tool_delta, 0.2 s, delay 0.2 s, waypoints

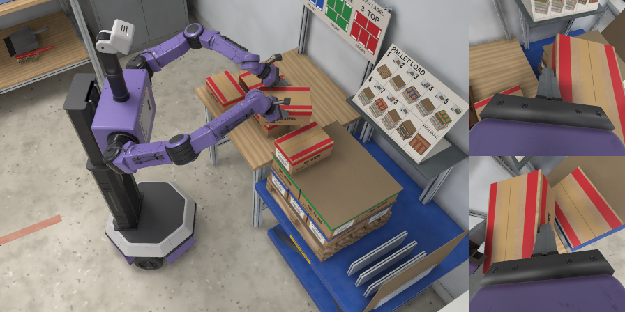R 185 1318 1189, 59 74 33, 18 28 -94, 0. L 211 1317 1346, 79 61 -8, -8 -4 -100, 0. Base. Camera 1705, -1 80 60, 100 2 0

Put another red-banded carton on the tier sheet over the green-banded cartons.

R500493500503500499500 L499508499499500500501 B500500474
